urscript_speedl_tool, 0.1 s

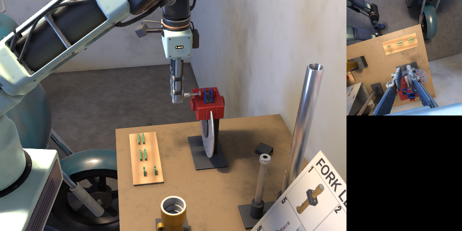R 3 598 897, 0 100 0, -13 0 99, 19. Base. Camera 810, -1 60 80, 100 1 0

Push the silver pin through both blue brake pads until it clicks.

speedl(in_tool([0.013, 0.006, -0.002, 0.03, 0.06, 0.01]), a=5)
rq_move(255)
set_base([0.000, 0.000, 0.00])
